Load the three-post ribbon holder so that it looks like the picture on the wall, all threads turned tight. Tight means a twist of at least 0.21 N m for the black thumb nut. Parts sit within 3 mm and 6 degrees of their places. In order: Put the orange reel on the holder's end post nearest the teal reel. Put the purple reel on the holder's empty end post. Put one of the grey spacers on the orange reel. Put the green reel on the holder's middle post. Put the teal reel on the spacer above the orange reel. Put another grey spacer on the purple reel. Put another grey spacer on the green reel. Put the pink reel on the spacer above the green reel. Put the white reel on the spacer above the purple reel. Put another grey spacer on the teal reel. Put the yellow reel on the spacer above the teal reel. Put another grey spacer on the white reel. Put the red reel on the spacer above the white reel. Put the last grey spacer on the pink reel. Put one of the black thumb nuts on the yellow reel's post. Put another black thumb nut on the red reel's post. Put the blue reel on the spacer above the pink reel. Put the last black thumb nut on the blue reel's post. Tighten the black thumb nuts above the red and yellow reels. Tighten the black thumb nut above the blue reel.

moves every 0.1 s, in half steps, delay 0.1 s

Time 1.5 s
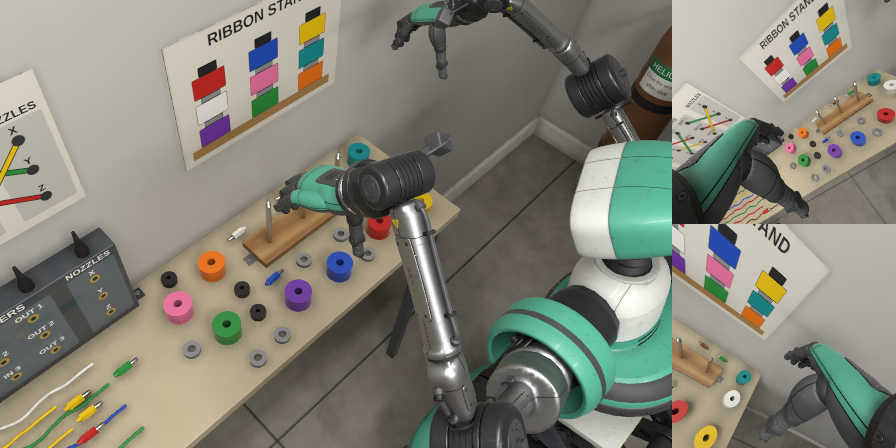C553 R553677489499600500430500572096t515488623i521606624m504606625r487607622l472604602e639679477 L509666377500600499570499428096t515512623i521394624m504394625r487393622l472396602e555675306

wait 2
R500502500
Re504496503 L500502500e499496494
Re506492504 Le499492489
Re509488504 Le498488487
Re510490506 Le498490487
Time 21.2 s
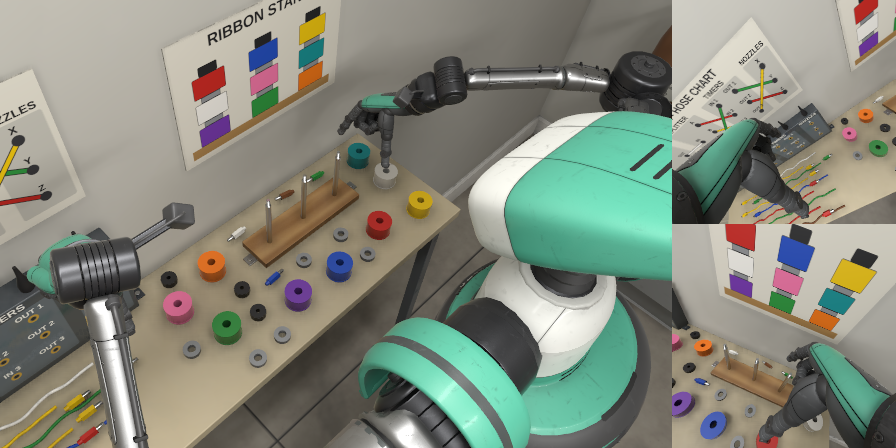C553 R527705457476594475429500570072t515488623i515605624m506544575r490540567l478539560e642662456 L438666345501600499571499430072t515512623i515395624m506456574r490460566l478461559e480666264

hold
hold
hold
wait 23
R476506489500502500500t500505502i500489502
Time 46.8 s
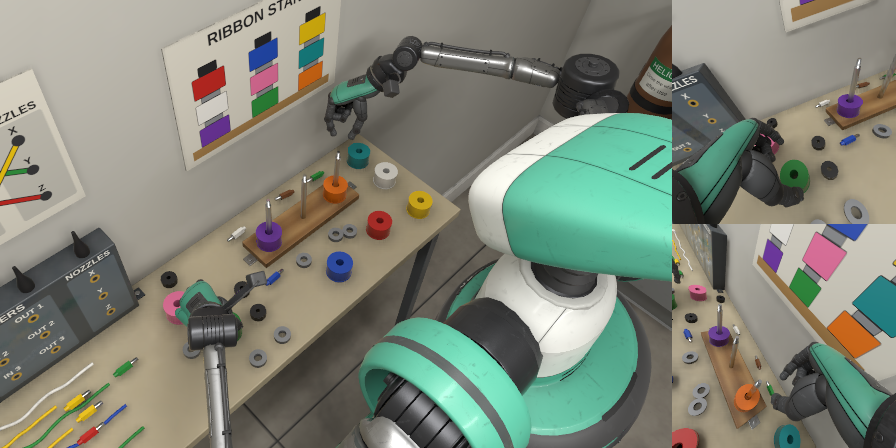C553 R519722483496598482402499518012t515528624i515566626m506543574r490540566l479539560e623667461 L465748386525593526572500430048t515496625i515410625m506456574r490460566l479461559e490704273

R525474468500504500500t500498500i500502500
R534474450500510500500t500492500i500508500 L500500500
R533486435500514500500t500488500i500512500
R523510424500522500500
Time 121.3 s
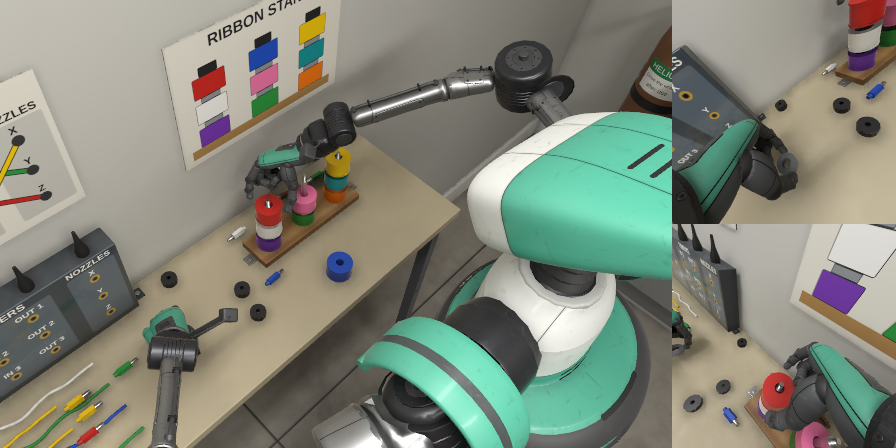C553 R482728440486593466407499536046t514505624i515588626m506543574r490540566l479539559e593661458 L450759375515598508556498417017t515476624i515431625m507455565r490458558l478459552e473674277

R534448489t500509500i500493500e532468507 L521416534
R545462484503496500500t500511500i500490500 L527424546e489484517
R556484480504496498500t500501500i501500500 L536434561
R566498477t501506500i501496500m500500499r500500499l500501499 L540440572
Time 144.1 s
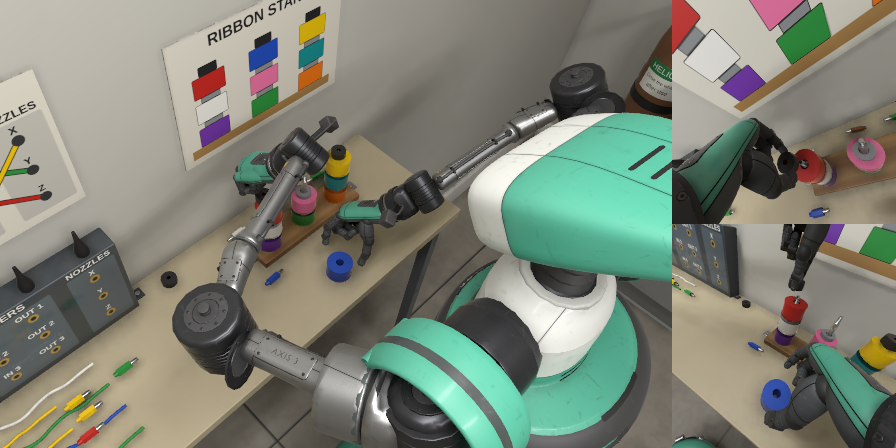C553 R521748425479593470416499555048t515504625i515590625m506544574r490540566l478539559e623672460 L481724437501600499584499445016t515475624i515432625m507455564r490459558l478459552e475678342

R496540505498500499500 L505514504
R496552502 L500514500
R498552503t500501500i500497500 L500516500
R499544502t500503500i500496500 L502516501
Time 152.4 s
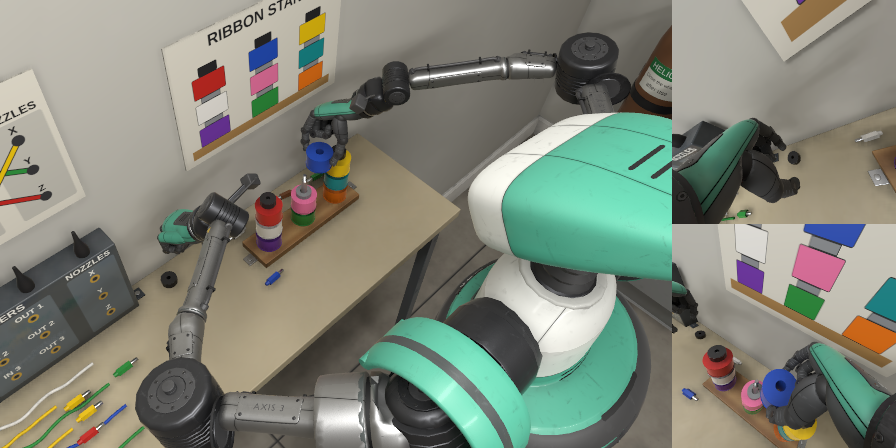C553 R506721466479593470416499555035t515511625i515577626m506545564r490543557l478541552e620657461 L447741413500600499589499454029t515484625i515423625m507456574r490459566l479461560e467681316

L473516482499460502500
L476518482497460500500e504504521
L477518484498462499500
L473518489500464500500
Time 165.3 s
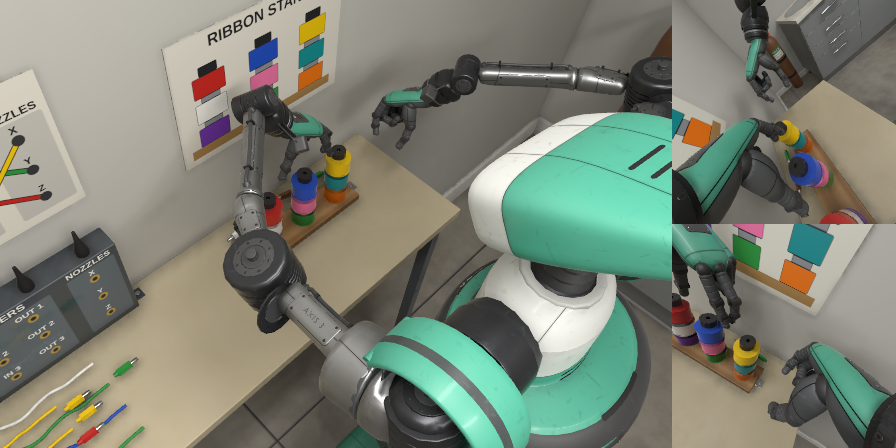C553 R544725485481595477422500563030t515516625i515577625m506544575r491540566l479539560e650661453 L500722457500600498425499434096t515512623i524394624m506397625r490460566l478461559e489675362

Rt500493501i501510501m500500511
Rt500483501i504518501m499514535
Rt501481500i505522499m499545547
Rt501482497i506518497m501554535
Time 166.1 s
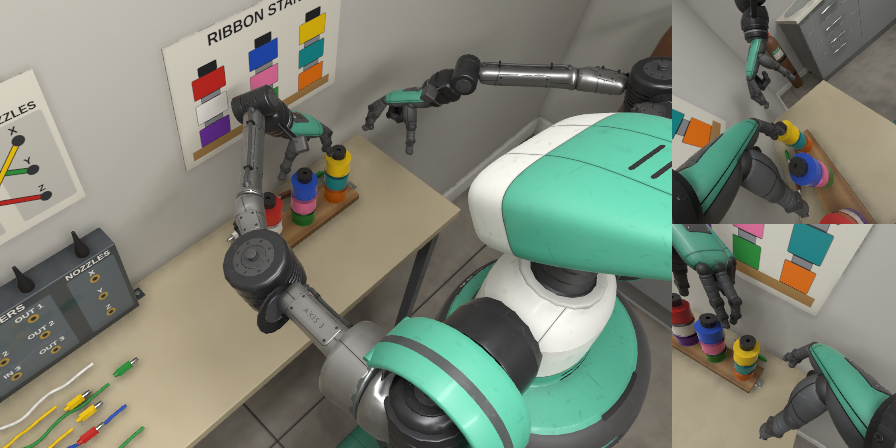C553 R544725485481595477422500563096t515488623i523602626m506599626r491540566l479539560e650661453 L500722457500600498425499434096t515512623i524394624m506394625r490460566l478461559e489675362

hold
hold
hold
hold
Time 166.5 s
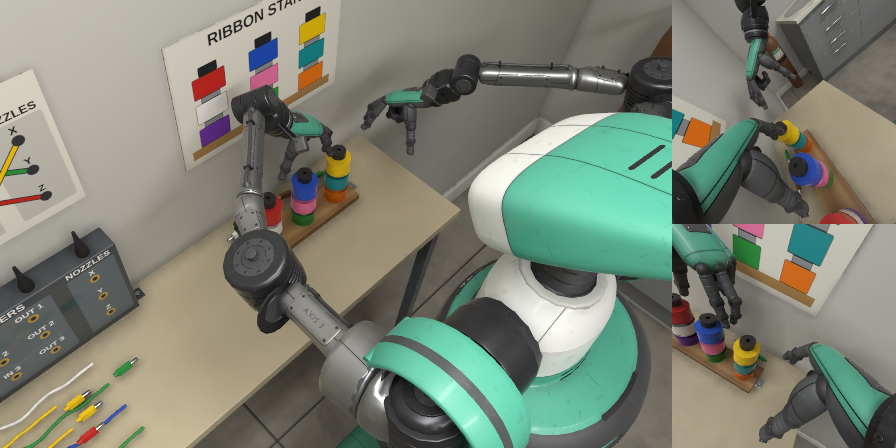C553 R544725485481595477422500563096t515487623i524605625m506606626r491540566l479539560e650661453 L500722457500600498425499434096t515512623i524394624m506394625r490460566l478461559e489675362

R500496500 L498500499i500503501m500501500
R498478499501498498500 L497498498500492500500t500495501i500508501m500507500e489496489
R497458498503494500500t500508502i500497501m500498500 L495498494500482500500t500489501i500513501m500512500e477496477
R492454497504484501500t500513502i500491501m500492500 L493496492500470500500t500488501i500512500m500513500
R486466495503476502500t500516501i500488501m500489500 L490496490500464500500t500488500i500511500m500512500
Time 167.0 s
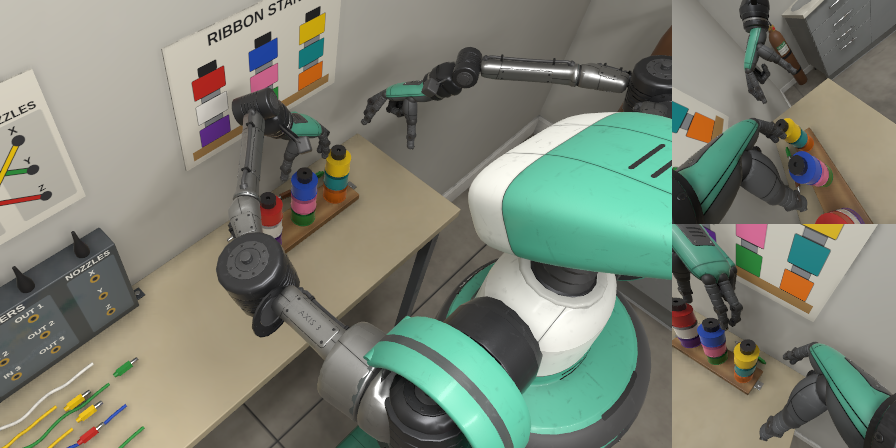C553 R543719484482596477421499561096t515492624i524603625m506605626r491540566l479539560e650660452 L499722456500600498430499428084t515504624i524406626m506403625r490460566l478461559e486674360

R482484494504468501500t500511500i500490500m500489500 L490496490500462500500t500488500i500511500m500512500
R481498495506462502500t500509499i500491499m500489499 L490496490501462498500t500488500i500511500m500512500
R481504495506460502500t500511500i500491500m500488500 L490496490501462498500t500498500i500499500m500501500
R479504494506460502500t500507500i500490500m500488500 L490496490500462500500t500494500i500502500m500502500l501500499
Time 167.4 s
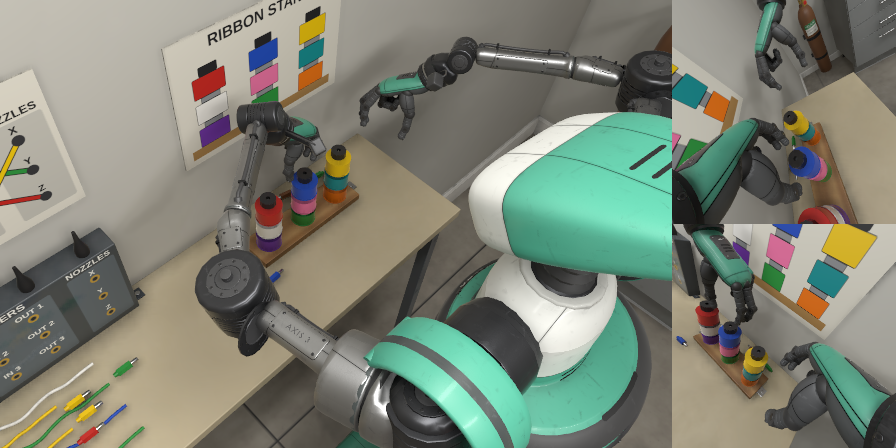C553 R540717483486596477408496540067t515507624i523588626m506590625r491540566l479539560e647659454 L497721454500600499452499412056t515489624i524419626m506418625r490460566l478461559e480674353

R479502491508460503500t500505500i500495500m500490500 L491496488500462500500t500499500i500503500m500502500l501500500
R481502492508460503500t500503500i500496500m500495500 L491496488500462500500t500496500i500504500m500505500e482482478
R481502492509460502500t500503500i500496500m500497500 L491498488500460500500t500496500i500503500m500505500
R481504492507460501500i500498500r500500499l500500499e459498514 L492496491500460500500t500493500i500503500m500502500
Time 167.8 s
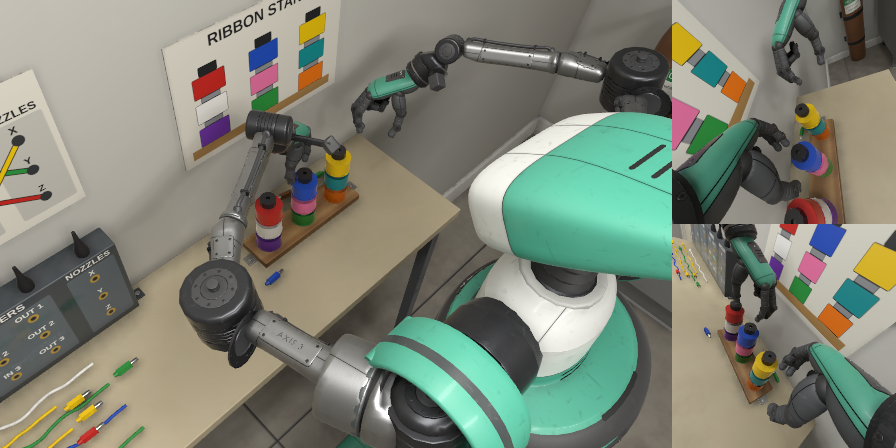C553 R536717482491597479401494513050t515514624i523580626m506579625r491540566l479539560e641660457 L495721452500600499478499403052t515487625i524421626m506420625r490460566l479461559e476672347

R479502494506460502500t500508499i500495499m500495499r500500497l500500498 L490496490500462500500t500499500i500502500m500502500
R481502495508462503500t500501500i500498500m500499500r499500500l500499500 L490496490500462500500t500498500i500503500m500502500
R481502492508462503500i500499500m500501500l500500501 L490496490500462500500t500501500i500500499m500501500
R481502492508460503500i500501500r500500501 L490496490500462500500i500499500
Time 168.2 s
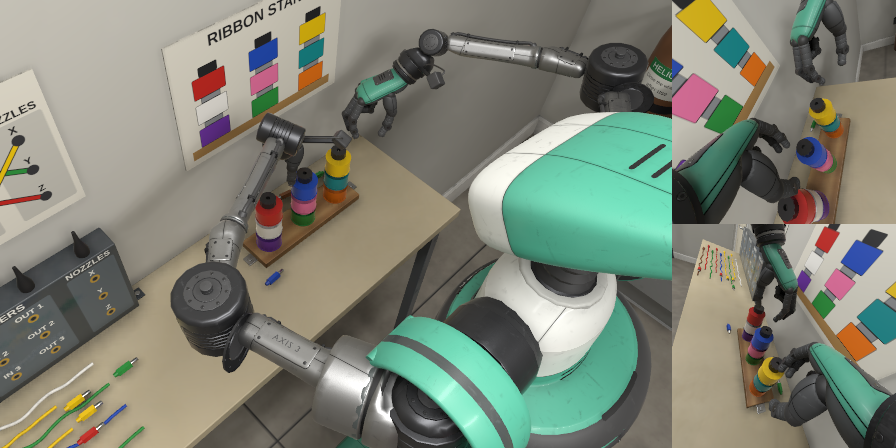C553 R532718481495598482402492484042t515519624i523576625m506576625r490540565l479539559e632660459 L493720450500600499506499400045t515483625i524424626m506423625r490460566l479461559e474669344

R482504491507460501500 L490496490500460500500
R481502492507460501500 L490496490499460502500
R481502492507460501500 L493496489499462502500
R481502492506460502500e449500504 L491496488500462500500e502488507
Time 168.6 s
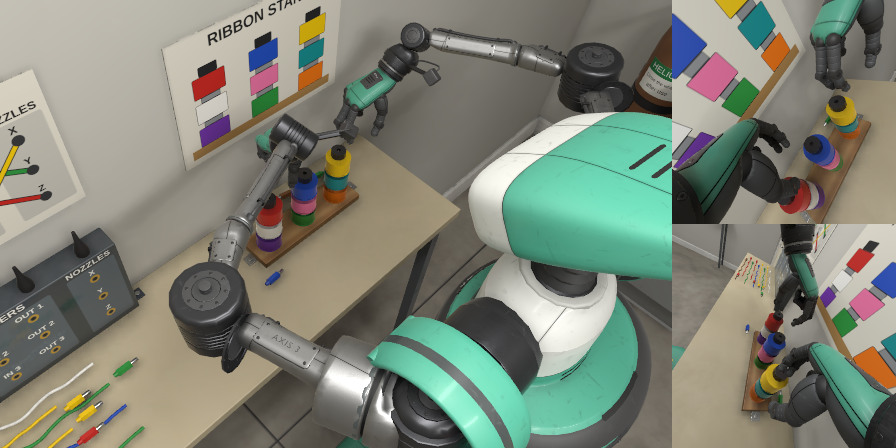C553 R528719479499599487410493457046t515517624i523577625m506577625r490540566l478539560e623662461 L491719448500600499533499406046t515484625i524422626m506423625r490460566l479461559e473668343

R481504492506462502500e449496501 L490496490500462500500
R481502492508462503500e449502501 L490496490500462500500
R481502492509460502500e446504498 L493496489499462502500
R481504492507460501500 L491498488497460500500
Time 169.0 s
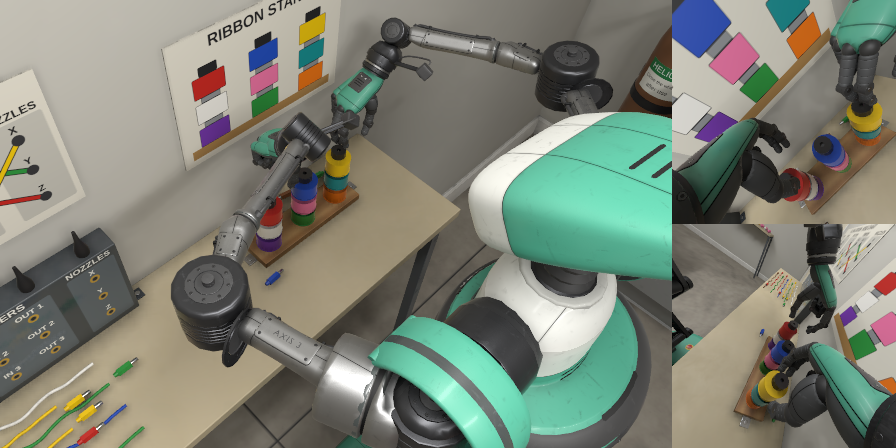C553 R524719478500600491426494433046t515517624i523577625m506577625r490540566l478539560e613662461 L489719446501600499557499418046t515484625i524422626m506423625r490460566l479461559e474666345

R481502492507460501500 L490494490500460500500
R481504492506460502500 L490498490500462500500
R481502492508462503500 L490496490499462502500
R483502492508464503500 L490496490499462502500
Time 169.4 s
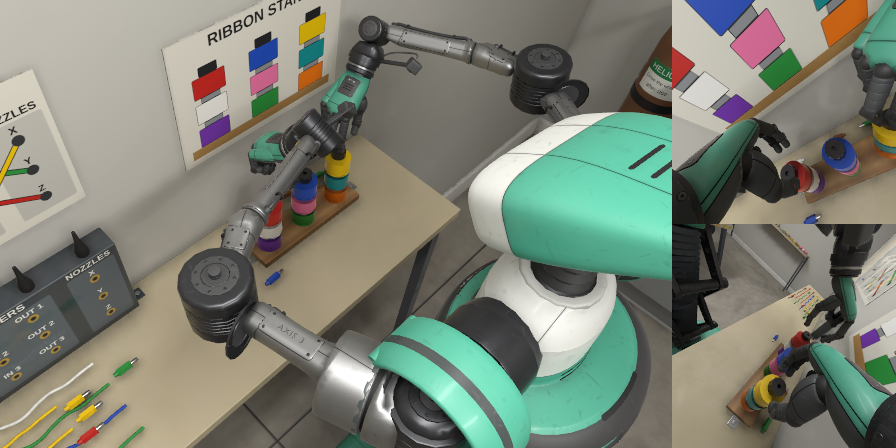C553 R520720477500600496448497415046t515517624i523577625m506577625r490540566l478539560e601663460 L487718444500600499578499437046t515484625i524422626m506423625r490460566l479461559e475666347

R486502495507470501500 L492496491500462500500
R491502495504478501500 L492496491500462500500
R494500498503488500500 L490496490499462502500e514494521
R498500499 L490496490499462502500e514492521
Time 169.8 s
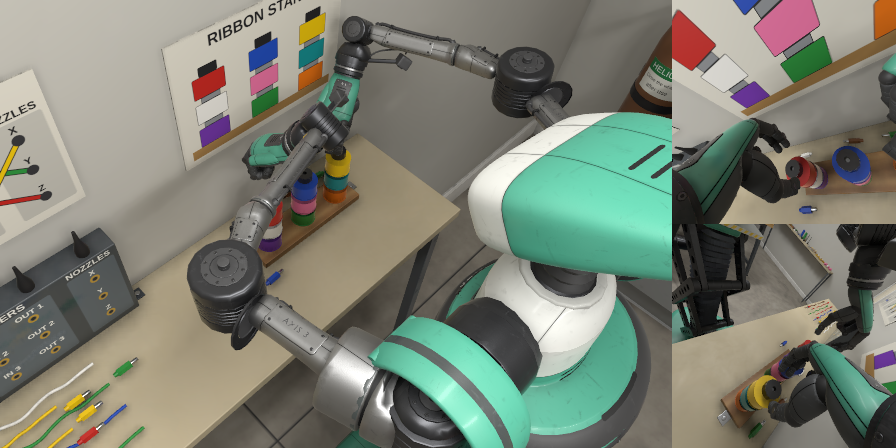C553 R517721476499600501465500406046t515517624i523577625m506577625r490540566l478539560e593664458 L485717442500600499592499460046t515484625i524422626m506423625r490460566l479461559e478667351

L492496491500462500500
L493500489500460500500
L492510491498462499500
L493522492497464500500
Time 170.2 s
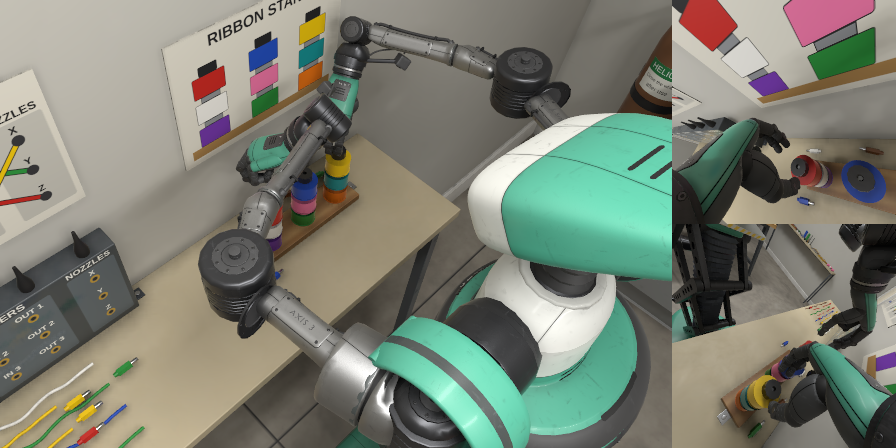C553 R517721476500600501466501406046t515517624i523577625m506577625r490540566l478539560e592664457 L483717440500600499599500487046t515484625i524422626m506423625r490460566l479461559e481666355

L497528498499472502500
L498528499499478502500
L498518499500488500500
hold
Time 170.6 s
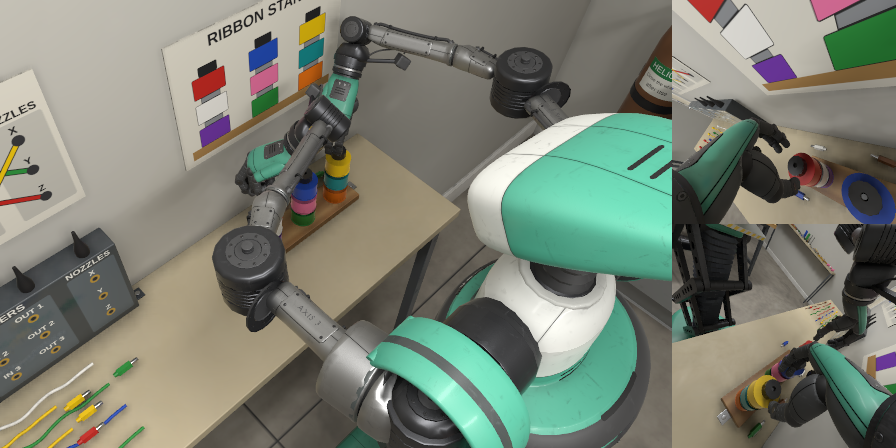C553 R517721476500600501466501406046t515517624i523577625m506577625r490540566l478539560e592664458 L482722439500600498600500506046t515484625i524422626m506423625r490460566l479461559e484669359

hold
hold
hold
R500516500t500502500e496500499 L502516501t500498500i500502500m500501500
R500532500499500502500t500507499i500497500m500498500r500500499l500500499 L502532501t500492499i500504499m500503499r500500499l500500499
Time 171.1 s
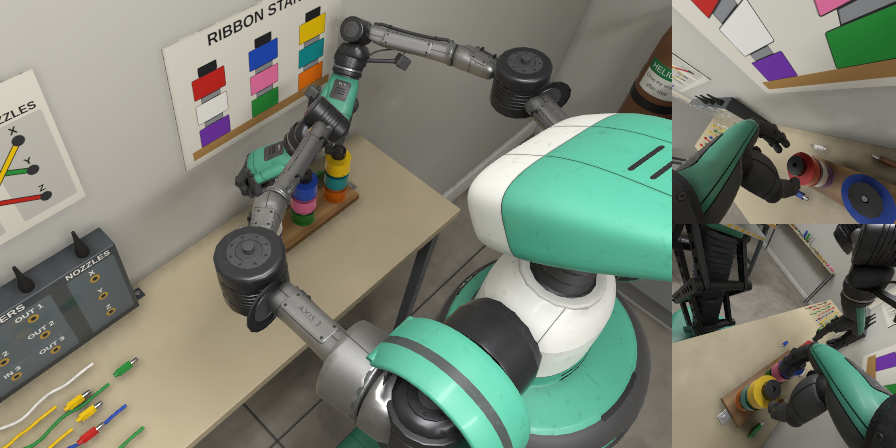C553 R517721476500600501466501406046t515517624i523577625m506577625r490540566l478539560e592664457 L482723439500600499600500507046t515484625i524422626m506423625r490460566l479461559e485670359

R500540500t500502500i500498500r499500500 L502540501t500498500i500502500m500501500r499500500l500501500
R500534500t500504500 L500534500t500493499i500504500m500504500r500500499l500500499
R500520500t501509498i500496499m500495499r500500498l501500498 L500520500t500502500i500501500m500500501r500500501l500500501
Rt500499500i500499500m500499500r500500501l501500501
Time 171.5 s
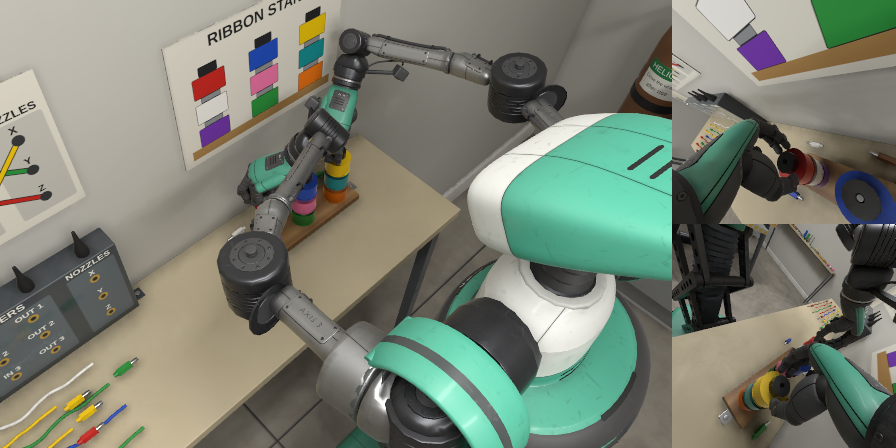C553 R517728476499600500466500406039t515521624i523575625m506575625r490540566l478539559e591667457 L483730439500600498600500507036t515478624i524427626m506426625r490460565l479461559e486673359

Li500499500m500499500
Rt499496501i500499501m500499501l500500501 L501498498t500498500i500503500m500503500
Rt500498500i500496500m500496500 Lt500496500i500505500m500505500
R500500500t500499500i500495500m500495500 Lt500496500i500505500m500505500
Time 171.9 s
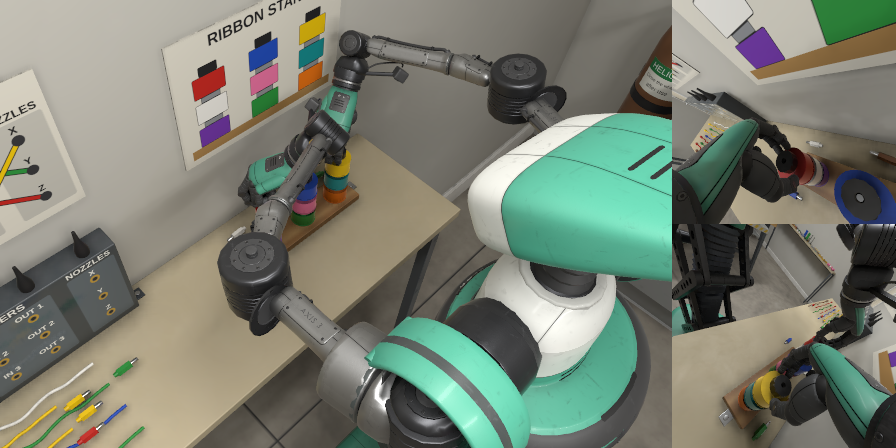C553 R517729476499600500466500406038t515521624i523573625m506573625r490540566l479539560e591667457 L483730439500600499600500507037t515479624i524428625m506427625r490460566l479461560e486674359

Ri500495500m500495500 Lt500496500i500505500m500505500
Rt500501500i501500500m501500500 Li500503500m500504500
Rt501507499i500499499m500499499r500500499l500500499 Lt500497500i500501500m501500500
Rt501513498i499496499m500496498r500500497l500500497 Li500502500m500502499
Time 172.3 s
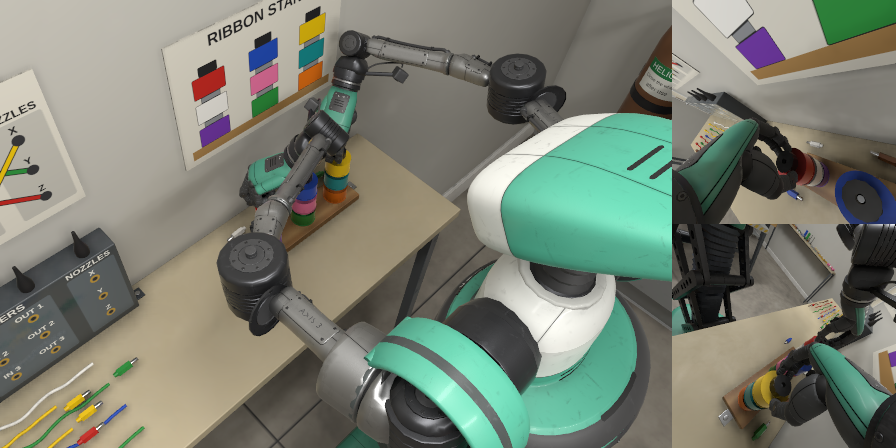C553 R517729476499600500466500406034t515520624i524569625m506569625r490540566l478539560e591667457 L482730439500600499600500507028t515475624i524432626m506431626r490460566l479461560e486674359

Rt501517496i499492498m500493497l501500497 Lt500491498i499505499m500505498r500500497l500500498
Rm500493498r500500497 Lt501485496i499509498m499509497
Rt501513497i499492498m500493498r500500497l501501498 Lr500500497l501500497
R501498498500506500500l501501498 L501500498502506501500i499510497m500510497r500500497
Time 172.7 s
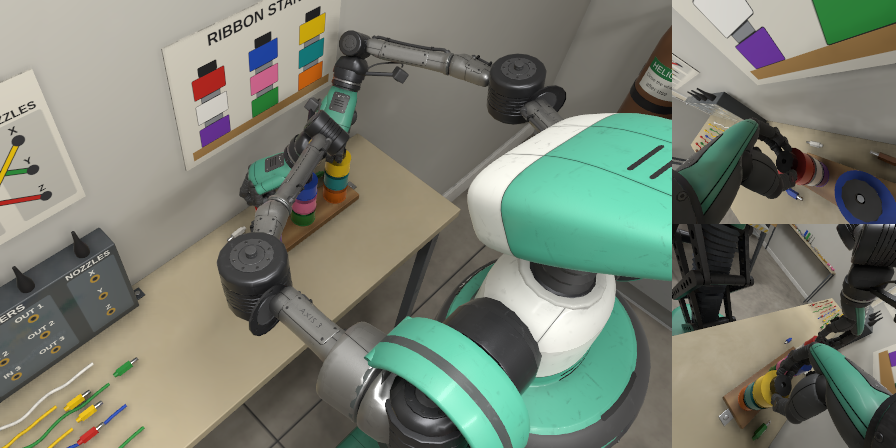C553 R517729476499600500466500406026t515527623i524567625m506568624r490540563l479539556e591667457 L482731439500600499600500507025t515473624i524433626m506432625r490460564l479461558e486674359

R501500498500540500500m500493498r500500497l500500498 L500500500500540500500i499509498m500509498r500500497l501499497e472488471
R501500498500578500500r500501497l500500498 L500498500500578500500t501488497i499508498m500508498r500500497
R501500498500600500500e607478522 L503498500500600500500t500488497i499507498m500507498r500500497l500500498
R500500500500604500500r500501497l500501498 L503500500501604498500t500489498i499505499m500506498l500500498
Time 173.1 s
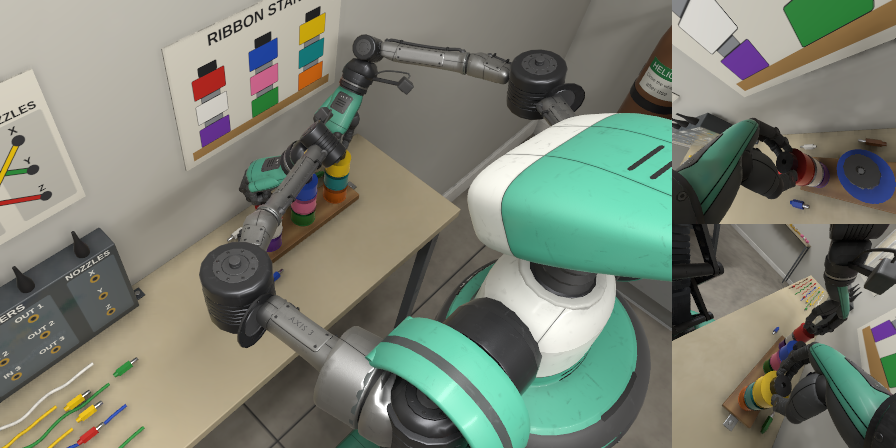C553 R517729476500600501435501424025t515527623i523566625m507567624r490540559l479540554e600666460 L482731439499600499596500471025t516474624i524434625m506433626r490460560l479460555e480672354

R500500500500604500500 L503500500501602498500t500491498m500505498r500499497l500500498e456488426
R502500501500600503500e566456500 L501498498501598498500t500492498i499504499l500499498
R503500500500588503500t502514497r500501499l500501499 L501498498501588498500t500494499m500504499
R503500500500576503500e518446493 L500500500501576498500t500495499i499504499r499498499l500499499
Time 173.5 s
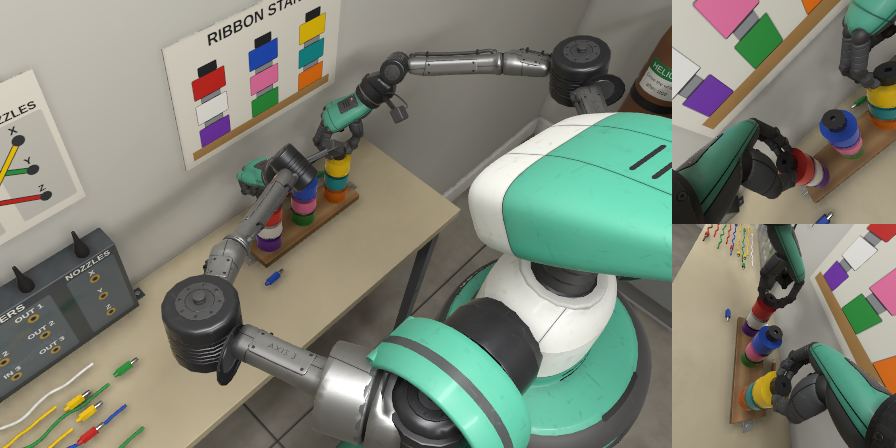C553 R517729476500600501401500484025t515527624i523566625m507567624r490541557l478541552e617659461 L482731439499600499554499416026t516474624i524434626m506433626r491459557l479459552e471669339

R503500500499570502500e504456495 L502498501501568498500m501504499r499498500
R501500498498568499500m499493498r500501499e501484498 L500498500500568500500i500503499e494490485
R501500498498570499500e500516503 L500498500500570500500m500503499r500500501l500500501
R502500501500574500500e498536503 L502498501500572500500t500495499e500500497
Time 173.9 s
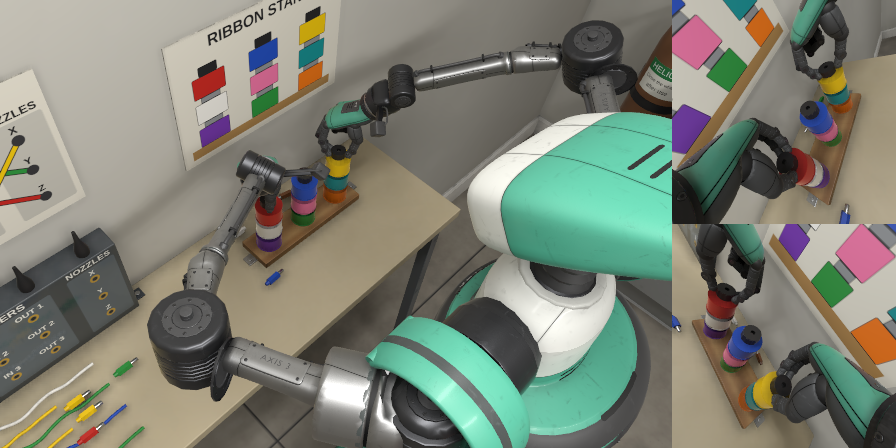C553 R517729475500600500405500533025t514527624i523567625m506568625r490542556l478542551e620651460 L482731439499600499507499400026t516475624i524434625m506433626r490457557l478459552e469669333

R502500501503578500500 L500498500501576498500r500501501
R502500501501584498500 L499498502500582500500t500492499
R500500503501592498500 L499498502500590500500t499491498i499503499
R500500503500598500500 L499498502500598500500r500499499l501500499
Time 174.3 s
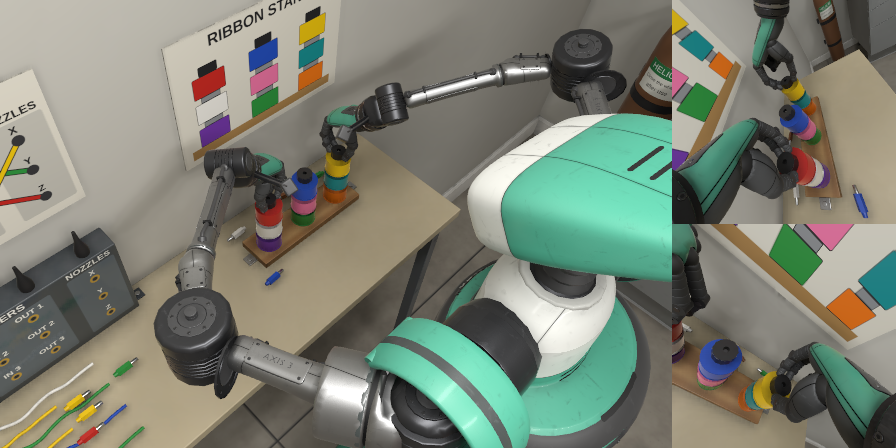C553 R517729475499600500437500578025t515528624i524567625m506568625r490542556l478542551e617656461 L482731439499600499454499411026t517475625i524434625m506434626r490458558l478459553e470671335

R502500501500580500500t501507498i500496499m500496499 L502498501501580498500t499496499i500502500m500502500
R502500501501544498500t499500500i500501500m500501500 L503498502500544497500t500501500i500501500m500501500r500501500l500500501
R502500501501514498500t500499500 Lt499501500i500499500m500499500r500501501l500500501
Rt500499500i500502500m500502500 L503498500499502502500t499501500i500498500m500497500
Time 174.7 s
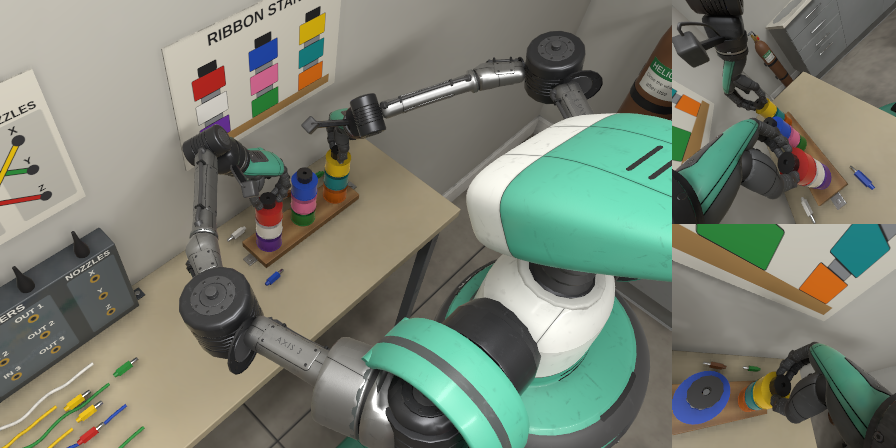C553 R517729475500600501478499598028t515525624i524568625m506568625r490542556l478542551e606657460 L482731439501600500420501440028t518477625i524434625m506434626r490458558l478459552e476676346

Rt500499500i500502500m500503500 Lt499501500i500497500m500496500
Rt500498500i500503500m500503500 L500500500t499502500i500497500m500496500
Rt499495500i500504500m500504500r500500503l501498502 Lt498505500i500494500m500494500r500500502l500500502
Rm500503500r500499504l500499503 Lr500500504l500500503
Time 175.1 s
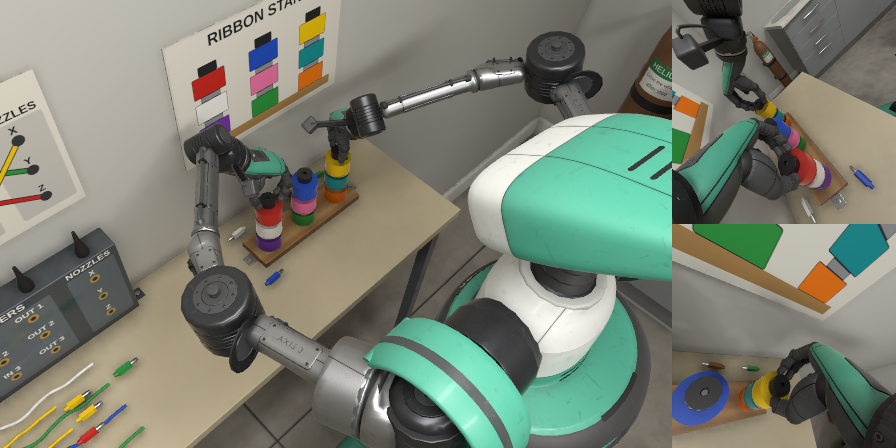C553 R517729476500600501478499598033t516523624i524571625m506571625r490542556l478542551e605657460 L483730439500600499420500440034t517479625i524430625m506429626r490459558l478459553e476675347

Ri500502500r500497504l501498505 Lt499501500l501502505
Ri500501500m500501500r500499505l500499504 Lr500500503l501502503
Rl500500502 Lr500500502l501501503
Rr500500504l500500502 Lt499499500r500500502l500500502
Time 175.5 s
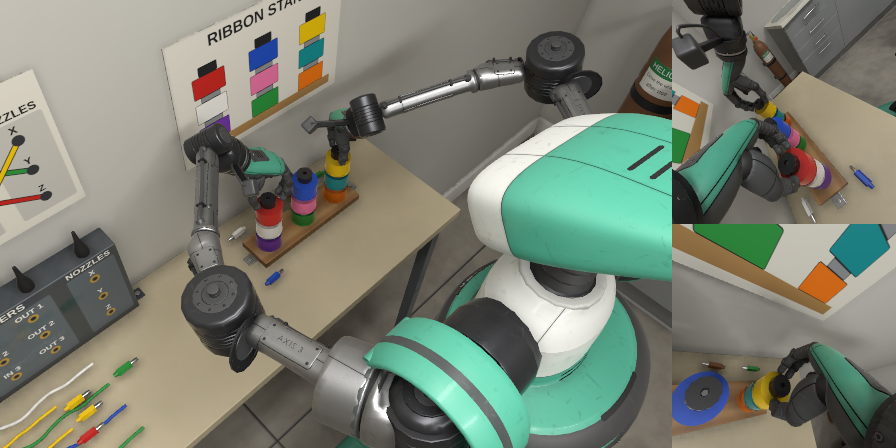C553 R517729476500600501478499598039t515520624i524574625m506574625r490540562l478539557e605657460 L483730439500600499420500440041t516481625i524426625m506425626r490459563l479461558e476675347

Ri500501500 Lr500500502
Rr500500502l500500502
Lr500501501
Rl501500501 L500500497r500501501
R500498497l501499501 L498502496
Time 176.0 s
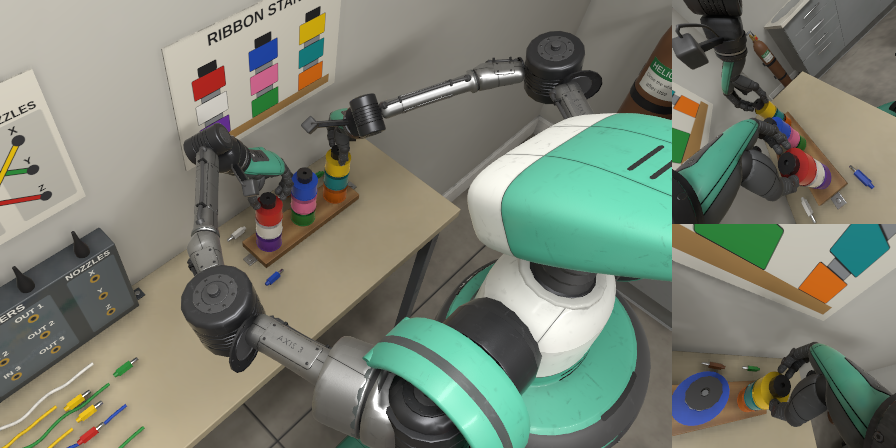C553 R517729476500600501478499598040t515519624i524575625m506574625r490540566l478540559e605657460 L483730439500600499420500440040t515481625i524426625m506425626r490459565l478461559e476675347

R500498497500478500500e519494502 L498502496498478499500
R500500497500438500500 L500500497497438500500
R501500498500412500500e568494504 L500498497499412502500e463478431
R504500498499406502500 L502498497502408501500
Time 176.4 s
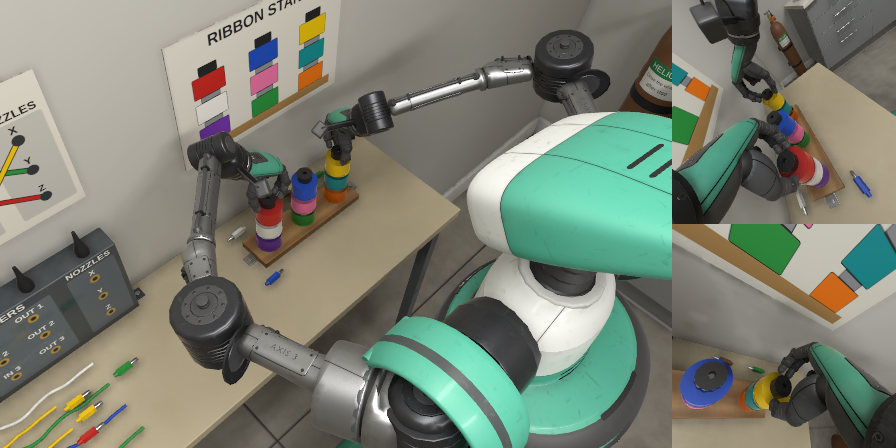C553 R517729475500600501453499588040t515519624i524575625m506574625r490540566l479539560e609657461 L482731439500600498439498421040t515481625i524426625m506425626r490460566l478461559e474675342

R503496500499412502500 L503498500503412500500
R502500501499418502500e536492500 L503500500503418500500
R499500502499422502500 L502500501500424500500e496496489
R499498502499424502500 L500500500500426500500e503522500
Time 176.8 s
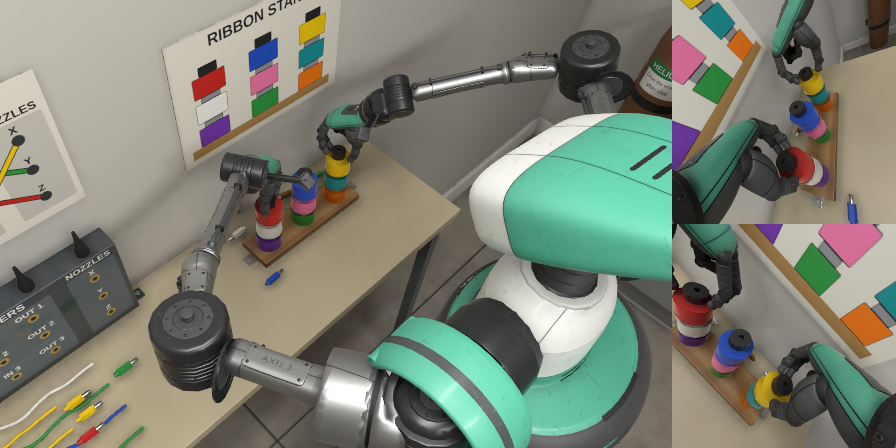C553 R517729475500600500411500545040t515519624i524575625m506574625r490540566l479539560e620656461 L482731438500600499494499400040t515481625i524426625m506425626r490460566l478461559e469669333

R499498502499426502500 L500500500500426500500
R499498502500428503500e502540501 L500500500500426500500
R499498502499424502500e492564501 L502500501499422502500
R503500502500412500500 L500500500499412502500
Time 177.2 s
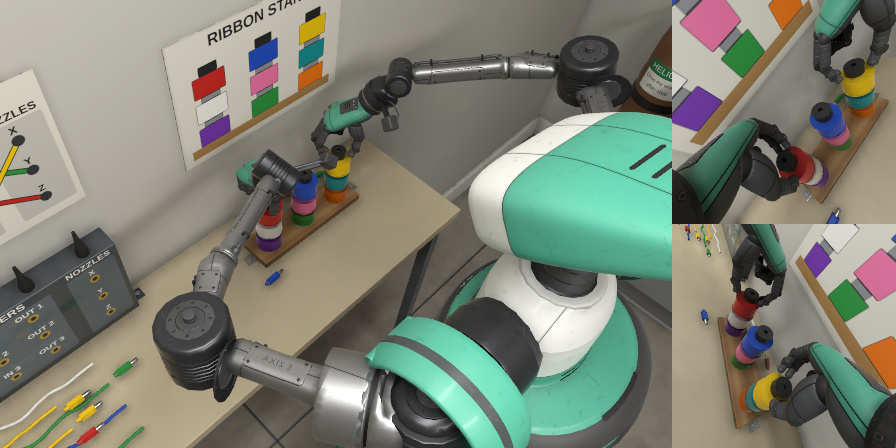C553 R517728475500600501400500495040t515519624i524575625m506574625r490540566l479539560e621659461 L482731439501600499545499411040t515481625i524426625m506425626r490460566l478461559e470672334

R502504501500402500500t500504500i500497500m500496500 L500502500499402502500t500494500i499505500m501505500
R499498502500398500500i500496500 L499500502499396502500m501506500
R497498500500396500500t500504500m500496500 L499500502497394500500t500494500i500505500m500506500e553510584
R498498499500394500500t500504500i500496500m500496500 L500502500497394500500t500497499i500501500m500502499
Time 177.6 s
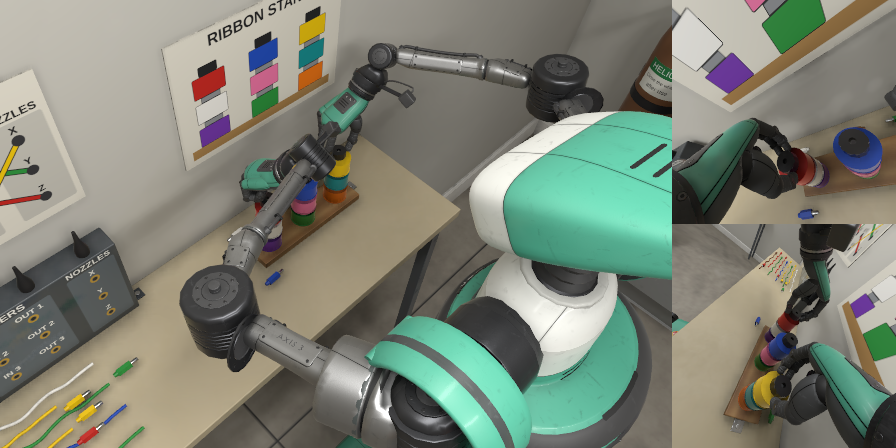C553 R517729475500600501425500433033t515523624i524572625m506571625r490540566l479539560e611668461 L482731439500600500591500459030t515476625i523430625m507430626r490460566l478461559e475674346

R498498499500408500500i500496500m500496500 L501500498497408500500t501492498i500504499m500504498r500500499l500500499
R498498499500444497500t500500501 L502500497497444500500t502485496i499506498m500506497r500500497l501500497
R500500500501492498500t500503499i500501500m501500500 L501500496497492500500t502483495i499508498m499508497
R501500498502548497500t500510498i499498500m500498499r500500498l500501498e558492517 L500500497497548500500r500500497l501499497e467488467
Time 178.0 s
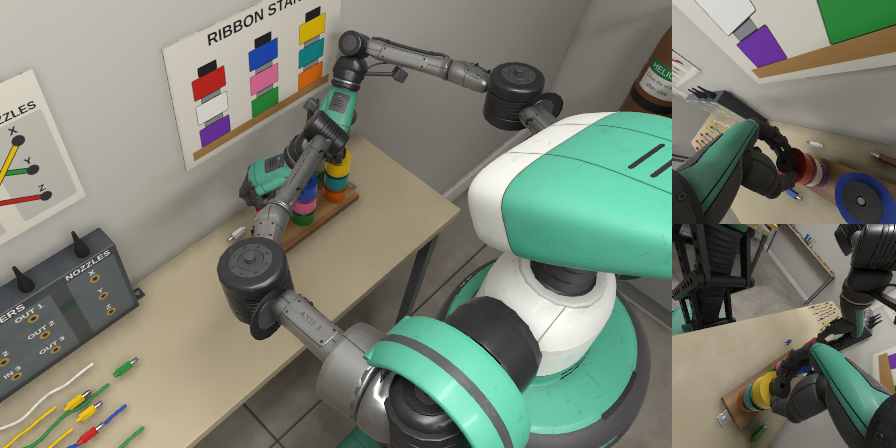C553 R517729475499600499468499405029t515523625i524568625m506567625r490540566l479539560e591671457 L482731439500600499600500509026t514473624i524433625m507432625r490460564l479461558e486676359

R503500500502586497500t501516496i499495499m500495498r500500497l501500497 L500498497500586500500r500500497l501500498
R502498497500602500500t502515496m499493497l501500497 L501498496500602500500t501484496l500500498
R501498496502604501500t504516496i499493498m500491497r500500497l501500497e607480512 L501498496498604499500r500500497l500500498e447488421
R501498496500602500500i499492498r500500497 L500498497498602499500t500484496l500500498
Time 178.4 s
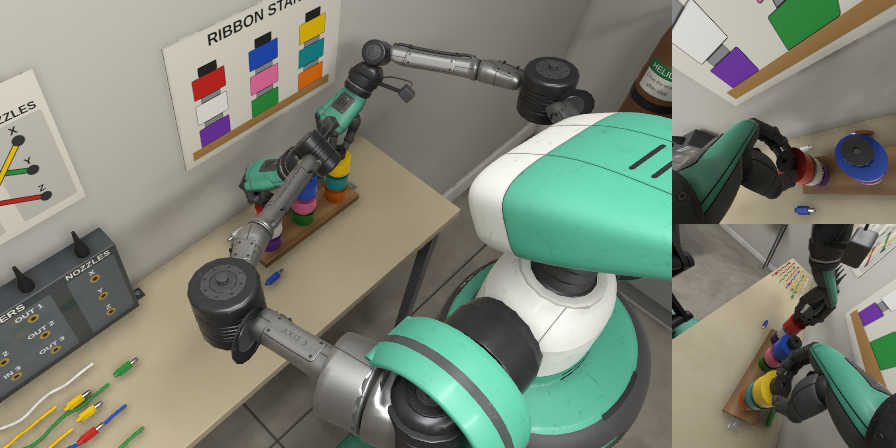C553 R517729476500600501422500438025t513527624i523567625m506567624r490540563l479539557e607670460 L482731439499600499588500453025t516473624i523433625m505433624r490460561l479460555e477674349

R500498497499598502500l500500498 L500498497501598498500r500499497l500499498
R501498496500590503500r500500497l500500498 L500498497501590498500e475492445
R501498496502582501500i499493498l500500498 L500498497501582498500t499485496m501506498l500499498
R501498496502578501500 L501498498501580498500t499486496r499499499
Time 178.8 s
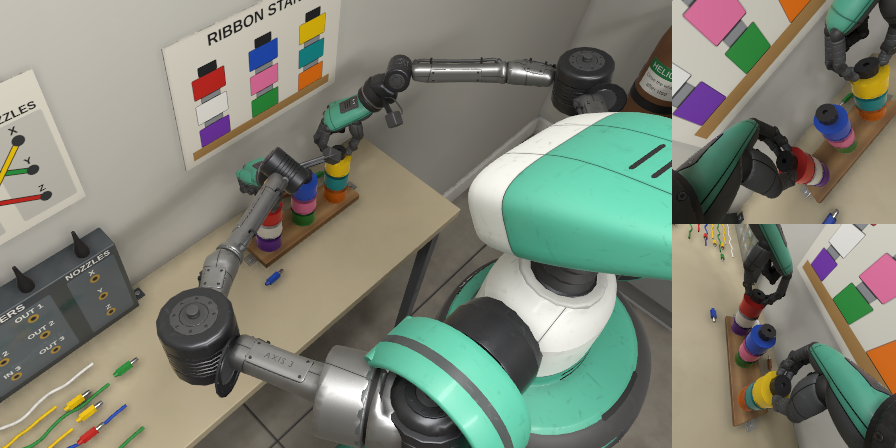C553 R517729476500600500400500499025t514527624i523567625m507567625r491540559l479539554e621664461 L482731439499600498541498409025t516473624i523433625m506433625r490459558l479459552e470672336

R499498494502580501500t504514497i499494499r499501498l500501498e507506501 L501498498501582498500e494494485
R501498496502584501500m499492498 L500498500501584498500t499487496i499506498r500499499l500499499
R500498497500586500500t505513497 L498498499501584498500t500487497r500499499
R498498496502588501500t504511497m499494498r500501499l500501499 L498498499500586497500
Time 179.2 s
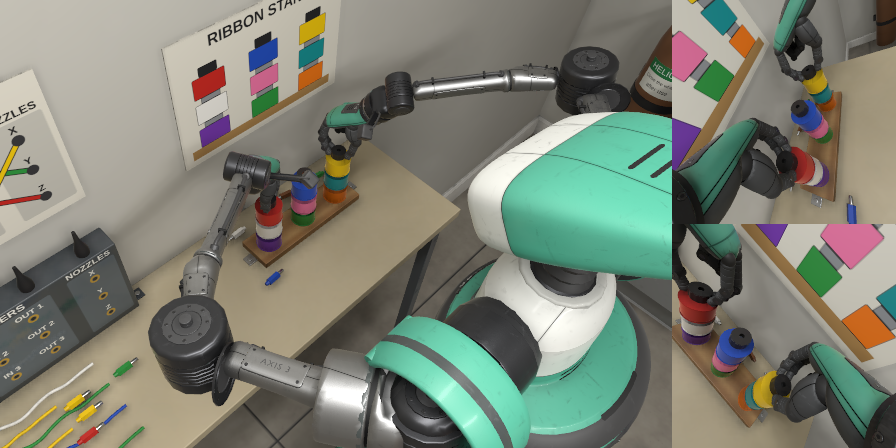C553 R517729476500600500415500553025t514527624i523568625m506567625r490541557l479540552e623664461 L482731439499600498485498401025t514473624i523433625m507432625r490458557l478458551e469671332

R497498498503592500500t503509498i500495499m500494498 L500498500500592497500t500485496i499507499r500499499
R497498498503598500500t502508498m500495498r500501499l500501499 L500498500501598498500m499507498
R498498499501582498500t501504499i500498499m500498499 L500498500501582498500t500492498i500503499m500504499
R498496499502548501500t500501500i499500500m499500500r500499500l500499501 L502498501500548500500t500501500i500500499m501500500r500501500
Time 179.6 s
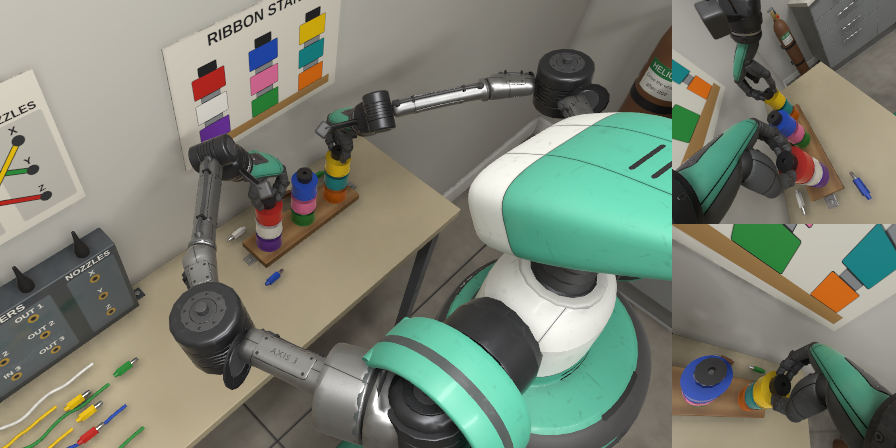C553 R517729475499600500465500594026t515527624i524568625m506567625r490542556l478541551e613666461 L482731439500600499428499430025t514473624i523433625m506432625r490457556l478458551e473677341

R498498499502496501500t501500500i499501500m500501500r500499501l500499501 L503498500499496502500i500499500m501499500e496492495
R500498497500442500500t501499500i500502500m500501500 L501498498500442503500t500501500i500498500m500498500e468486450
R501498498501412498500t501499500i500503500m500502500 L500498497500412503500t499501500i500497500m500497500
R501496498500408500500t500498500i500503500m500503500e566488500 L501498498502408501500t500502500i500497500m500497500
